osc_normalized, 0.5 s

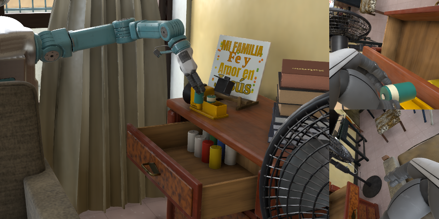R 420 -32 464, 21 91 -35, 83 -36 -42, 96, tips 15 -12 123, 21 106 124, 4 106 125. L 569 632 286, 7 50 -86, -93 34 13, 26, tips 16 -26 124, 21 -66 125, 4 -66 126. Camera 1929 -276 721, -83 47 -30, 49 87 2

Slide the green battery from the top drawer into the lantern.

[0.000, 0.000, 0.000, 0.000, 0.000, 0.000, -1.00, 0.000, 0.000, 0.000, 0.000, 0.000, 0.000, 0.000, 0.000, 0.000, 0.068, 0.277, 0.020, 0.004, 0.001, -0.426, 0.78, -0.006, 0.004, -0.001, 0.000, 0.000, 0.000, 0.000, 0.000, 0.000]
